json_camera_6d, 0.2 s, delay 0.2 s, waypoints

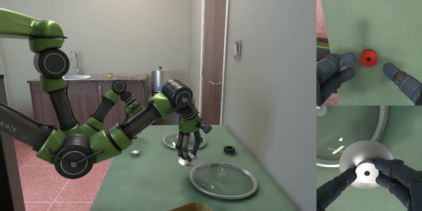R 108 170 797, 0 97 23, -72 16 -68, 22, tips 0 -24 145, 12 15 146, -12 15 147. L -125 128 1196, 1 97 23, 99 2 -12, 36, tips 0 27 145, 12 -26 146, -12 -26 146. Base. Camera 447, -1 -97 -23
{"right": {"position": [0.108, 0.170, 0.797], "rotation": [0.697, 0.167, -0.697, -0.717, 0.164, -0.678], "gripper": 0.022, "thumb": [0.000, -0.024, 0.145], "index": [0.012, 0.015, 0.146], "middle": [-0.012, 0.015, 0.147]}, "left": {"position": [-0.125, 0.128, 1.196], "rotation": [0.120, -0.232, 0.965, 0.993, 0.018, -0.119], "gripper": 0.036, "thumb": [0.000, 0.027, 0.145], "index": [0.012, -0.026, 0.146], "middle": [-0.012, -0.026, 0.146]}, "base": [0.000, 0.000, 0.000]}

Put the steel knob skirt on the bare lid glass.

{"right": {"position": [0.213, 0.158, 0.779], "rotation": [0.602, 0.181, -0.778, -0.799, 0.153, -0.582], "gripper": 0.009, "thumb": [0.000, -0.015, 0.143], "index": [0.012, 0.008, 0.144], "middle": [-0.012, 0.008, 0.145]}, "left": {"position": [-0.124, 0.128, 1.195], "rotation": [0.127, -0.232, 0.964, 0.992, 0.019, -0.127], "gripper": 0.036, "thumb": [0.000, 0.027, 0.146], "index": [0.012, -0.026, 0.146], "middle": [-0.012, -0.026, 0.146]}, "base": [0.000, 0.000, 0.000]}
